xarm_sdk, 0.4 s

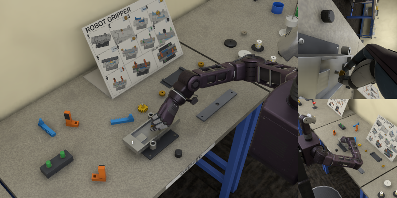R 444 132 66, 53 47 -71, -67 74 0, 3, tips 13 28 105, 13 49 106, 5 37 57, -8 34 51, -18 34 46. Base. Camera -176 746 1046, 52 -50 -70, -69 -72 0
arm.set_servo_cartesian([444.5, 131.8, 66.0, -179.8, 45.0, -138.0])
arm.set_gripper_position(27)
arm.move_thumb(12.8, 27.8, 104.8)
arm.move_index(13.1, 49.1, 106.2)
arm.move_middle(5.3, 36.8, 57.2)
arm.move_ring(-8.2, 34.5, 50.8)
arm.move_little(-18.3, 34.2, 46.1)
base.move(0.0, 0.0, 0.0)

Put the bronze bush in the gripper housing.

arm.set_servo_cartesian([444.8, 133.9, 64.0, -180.6, 45.0, -138.5])
arm.set_gripper_position(0)
arm.move_thumb(13.5, 35.6, 102.8)
arm.move_index(14.1, 41.9, 104.2)
arm.move_middle(5.2, 36.6, 56.7)
arm.move_ring(-8.3, 34.2, 50.1)
arm.move_little(-18.1, 34.2, 46.2)
